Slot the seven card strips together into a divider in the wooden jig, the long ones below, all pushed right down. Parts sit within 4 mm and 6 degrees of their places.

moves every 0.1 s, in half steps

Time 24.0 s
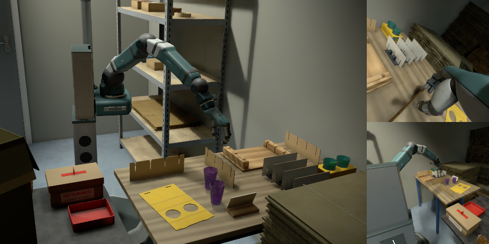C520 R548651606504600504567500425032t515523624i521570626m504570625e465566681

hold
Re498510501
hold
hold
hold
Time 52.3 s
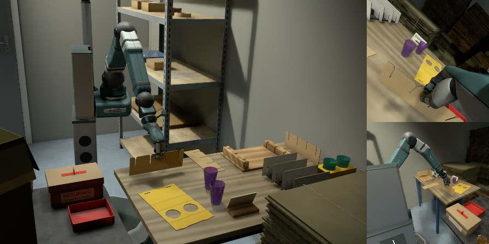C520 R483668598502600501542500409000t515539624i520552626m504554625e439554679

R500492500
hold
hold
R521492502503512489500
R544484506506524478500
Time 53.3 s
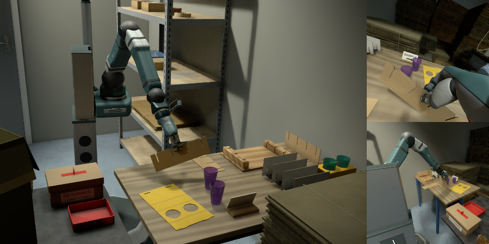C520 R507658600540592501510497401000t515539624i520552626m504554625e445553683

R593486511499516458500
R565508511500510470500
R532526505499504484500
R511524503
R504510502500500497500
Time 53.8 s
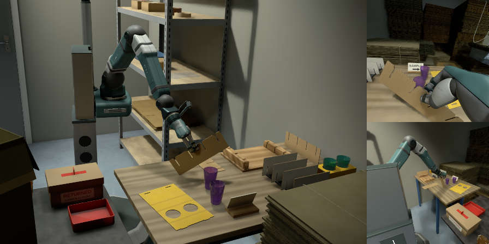C520 R522660601559581496501495400000t515539624i520552626m504554625e451558681

hold
hold
R504510499499502496500
R514520498500504489500t501508498i500493498m500498499
R531532498502508479500
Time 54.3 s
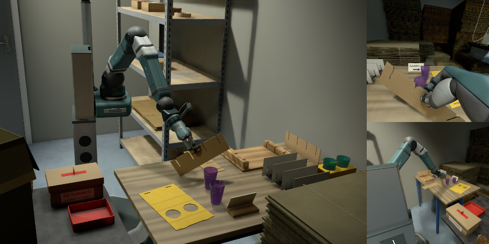C520 R523661601561579495499494400000t515539624i520552626m504554625e452559680

R543544496502512470500t501507498i500494498
R547552494501512463500
R543556493501512463500
R533548494500510470500
R520534495499506479500m500499500
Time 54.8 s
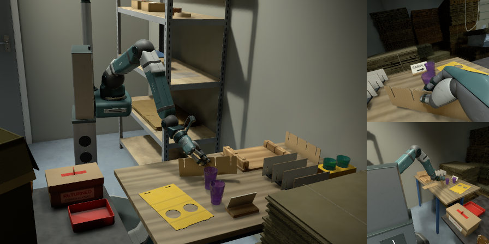C520 R535673599580558489488498401000t515539624i521552626m504554625e461574673

R509516497
R503502500
R500472500t501507498i500495498
R506446503
R531438518500494500500
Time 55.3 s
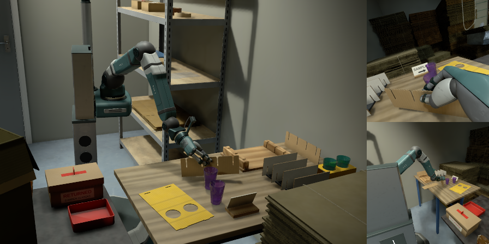C520 R536670599583554488487498401000t515539624i522552626m504554625e462573674

R560446534501488501500
R582462547500484503500
R589472554500482503500
R591480560500482503500
R590484564498482504500
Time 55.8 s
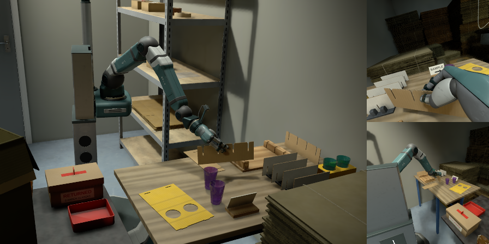C520 R553661609583556498498498400000t515539624i522552626m504555625e466570681

R588486568498480504500
R587484569500482503500
R585482574500482503500
R582484576500482503500
R578484578498482504500
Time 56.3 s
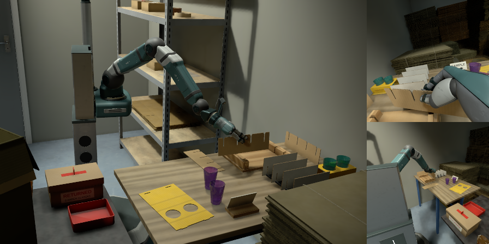C520 R578656629580559512516498401000t515539624i522552626m504555625e474571689

R575486577498482504500
R572490580500482503500
R568496579500484503500t501506498m501497498
R552504561499488501500
R533512541500492500500
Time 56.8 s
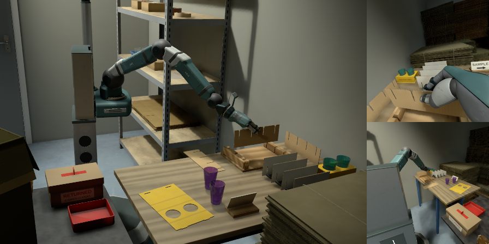C520 R594654647576561522529498404000t515539624i522552626m504554625e480575696

R515512522500496500500
hold
hold
hold
R499510501499500496500
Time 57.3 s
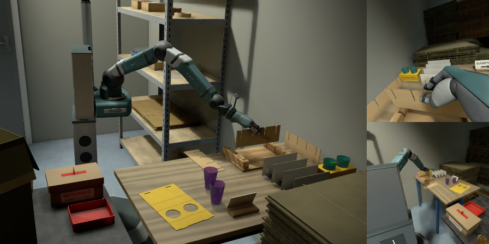C520 R597656651575561524532497405000t515539624i522552626m504554625e481576696

R496518504497500491500
R494522505497500491500
R494516505497500494500
R497508503499500496500
R499504501
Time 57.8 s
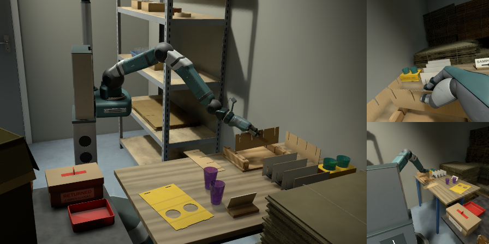C520 R596660652579558522531494405000t515539624i522552626m504554625e483578696

hold
hold
hold
R503504500
R506508500
R506514500
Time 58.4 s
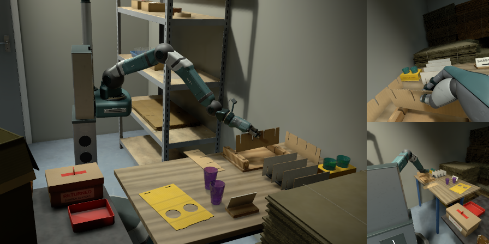C520 R596661652579557522531494405000t515539624i522552626m504554625e483579696

R501516499
R496512498
R492510497
R493514498
R497522497
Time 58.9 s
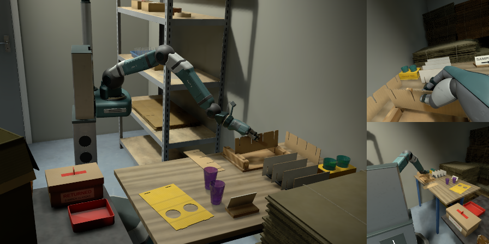C520 R595665652579557522531494405000t515539624i522552626m504554625e484581695

R503528497
R506532495
R507528496
R506524497
R504514499
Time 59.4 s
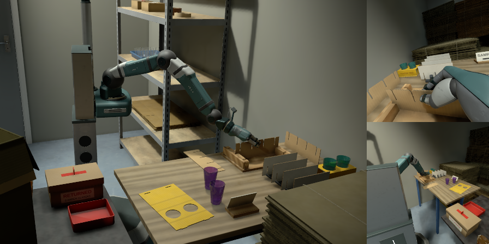C520 R597672651579558522531494405000t515539624i522552626m504554625e486586694

Rt502507498i499494498m500499500
R500502500
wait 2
Rt500503499i499497499
Rt499500500i501500500m500500499
Rt500498500i500502500m500502500
Rt500496500i500505500m500505500
Rt500493500i500513501m500507501
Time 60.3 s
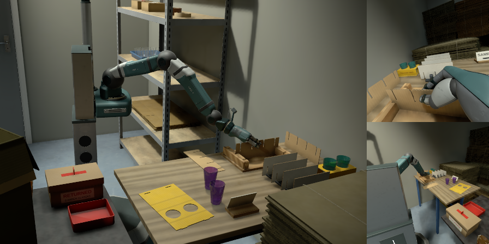C520 R597673651579558522531494405003t516537624i522555626m504556625e486587694

Ri500509499m500505500
Rt500497500i500504499m500503500
hold
R500486500
R500458500
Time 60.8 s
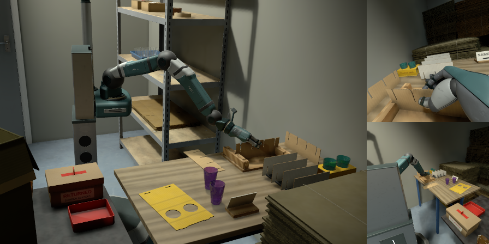C520 R597672651579558522531494405014t516532624i522562625m504561625e486587694

R493432501498498504500t499500500
R484418504497498508500
R462436509494494520500
R432476518489490532500
R410512524486484541500
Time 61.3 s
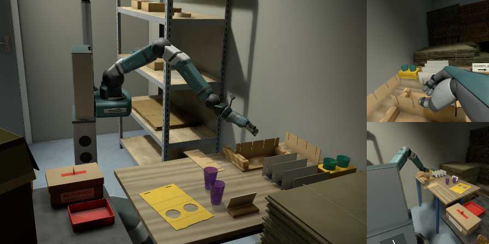C520 R589658653570568522536494407014t515532624i522562625m504561625e478571697

R404526527484480542500
R406530528482476542500
R406532531479472542500
R406532531477466540500
R407532532476462539500
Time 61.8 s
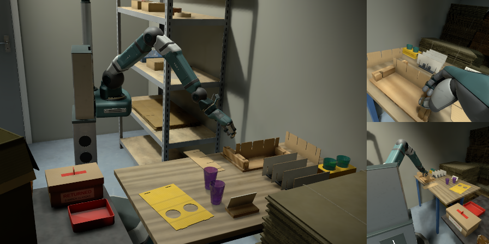C520 R563666659536591520557495418014t515532624i522562625m504561625e469559700

R411532531473458536500
R418532530472454534500
R430542527472454529500
R443556524472458523500
R460564516480468516500
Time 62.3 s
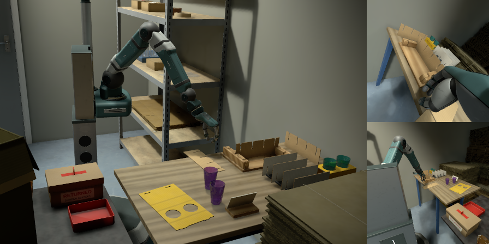C520 R542677666506600503585497447014t515532624i522562625m504561625e465555702

R480558508
R496540501497496503500
R501520501
hold
R500500500
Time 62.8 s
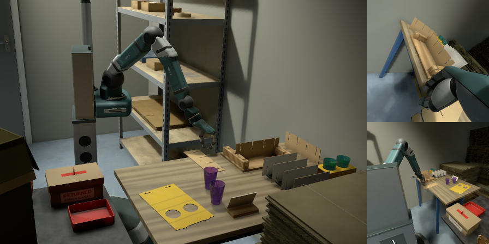C520 R539685667502600499588498453014t515532624i522562625m504561625e469559700

hold
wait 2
R501508501500500500500
R501516501
R500518500
R499516499
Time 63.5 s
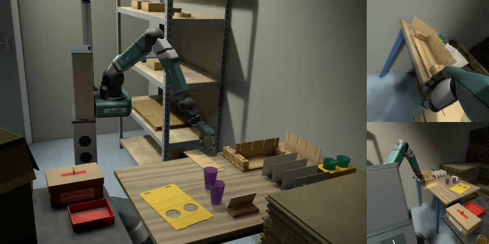C520 R540688667502600499588498453014t515532624i522562625m504561625e470561699

R487510495500502500500
R476504489500504500500
R469500488500506500500
R466500490
R465500492500504500500
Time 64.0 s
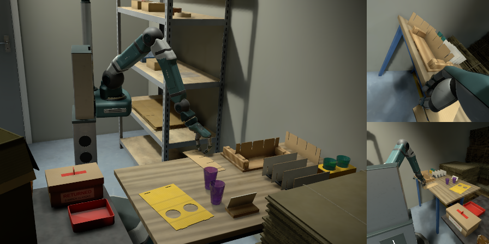C520 R534689665502600499587498450014t515532624i522562625m504561625e469560698

R464500490500506500500
R457498486500508500500
R448500483500510500500
R446500477500510500500
R450500473500512500500
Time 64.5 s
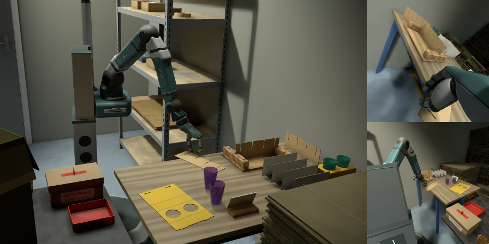C520 R522689661502600499583497444014t515532624i522562625m504561625e464558696

R453500467500512500500
R452500463501512501500
R456500459501512501500
R459500456500514500500
R463500452500514500500
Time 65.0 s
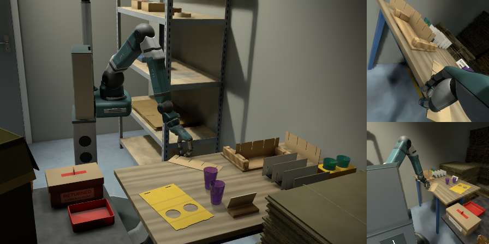C520 R511689652502600499576498435014t515532624i522562625m504561625e459556691

R469500449500512500500
R473500451499512501500
R479496457500510500500
R487472474
R495446491t500494500i500506500m500507500
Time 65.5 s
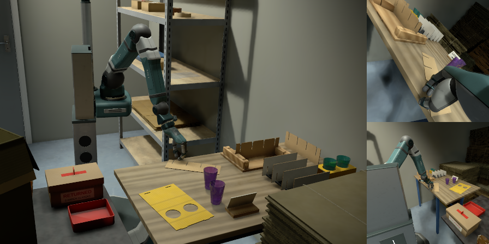C520 R505687642502600499570498428014t515532624i522562625m504561625e455556688

R497438500t500482500i500518500m500518500
R499448499t500480500i500520500m500519500
R500470497m500515500
R500488497m500507500
hold
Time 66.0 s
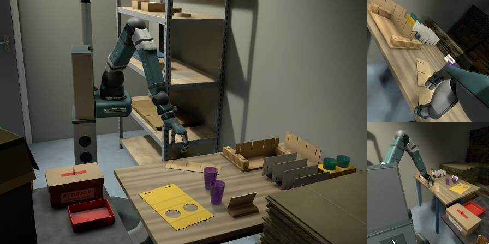C520 R505677642502600499570498428053t515513624i522582625m504581625e449550693

R500500500500500500500
R500500500
hold
R500500497499498501500
R509504483493488507500
R517508465484476512500
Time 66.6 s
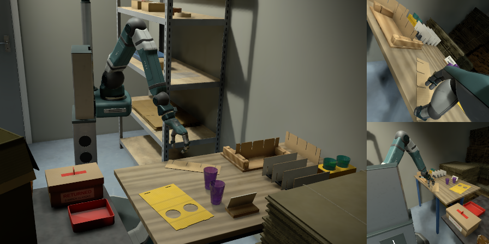C520 R505677640500600497572498431056t515511624i522582625m504582625e450550693

R529514443473464518500
R538516426465456519500
R542518414460456519500
R543518411460462516500
R539518416464470512500
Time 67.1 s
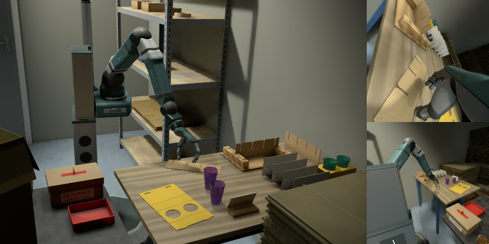C520 R514681620490593466592495460056t515511624i522583625m504582625e457560684

R532520429469478507500
R519524452479486504500
R508528476489494502500
R503528492
R503526500
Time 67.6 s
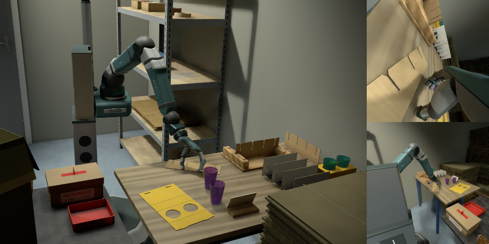C520 R519687609491586451596494472056t515511624i522583625m504582625e461569677

R502516511501500499500
R505506523501498499500
R505500534497494500500
R506502541492488500500t502500500
R506502547487484501500t502500500
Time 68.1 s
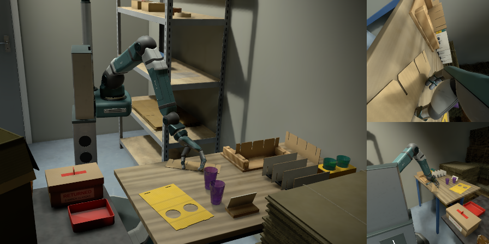C520 R520689614494585448597493476056t514511624i522583625m504582625e463569679

R506502547484482501500
R506502547483482502500t503500500
R504504548482482501500
R504504548483482499500
R504504548484484501500
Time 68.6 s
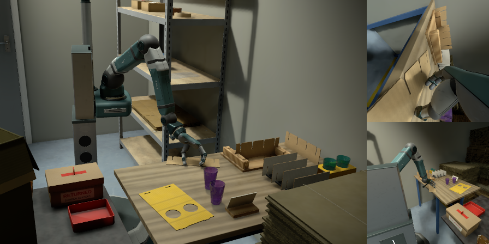C520 R522689626502576435599492493056t515512624i522583625m504582625e466568683

R504502543489488500500
R503502538494492500500i499500500
R502502534501496499500
R501502527506498500500t502499501
R501500516t503499501
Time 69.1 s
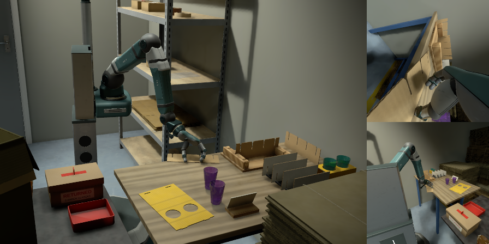C520 R522689636506574433600492500056t514511624i521583625m504582625e467567686

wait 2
R500502500
hold
Rt504500500
R500498500
R500474500
R500448500501502499500t503500499
R500428500503504497500t500500499
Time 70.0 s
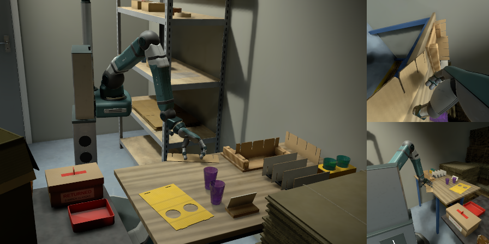C520 R522684636506575434600492500056t518511625i521583625m504582625e465562688

R496424501506508492500t498505499i501494500m500494500
R494432503516518479500t497501500i501499500m500499500
R490444504527530464500t498506500i500497500m500498500
R489450502530534453500i500496500m500496500
R490454501526532448500
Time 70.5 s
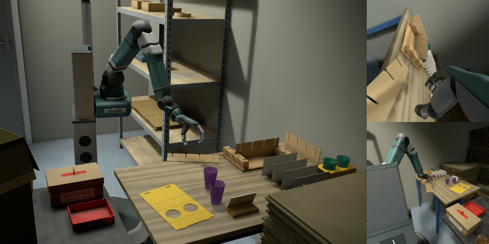C520 R521668637514582445593471479048t515516624i521579625m504579625e455552694

R493452498522530444500t500504500i500495500m500495500
R496452496518526440500t500503500i500495500m500495500
R494452497510520438500t500503500
R493456501505514438500t500503500i500497500
R491464503499508449500t500503500i500498500
